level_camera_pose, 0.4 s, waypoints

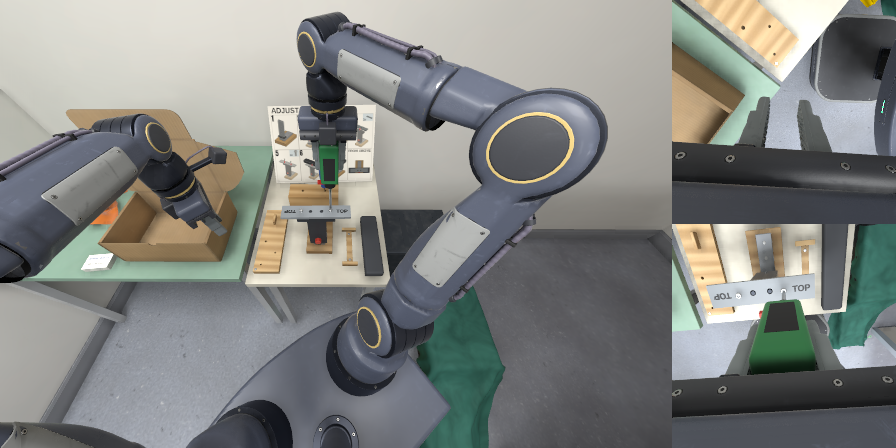R -15 343 429, 0 100 -1, 100 0 -1, 42. L -267 419 311, 11 99 7, 56 -1 -83, 28. Base. Camera 696, 0 80 60, 100 0 0
R496586357500600499600500499042 L433605328511599507556499417028 B500500500

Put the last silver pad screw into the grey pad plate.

R496587357500600499600500499031
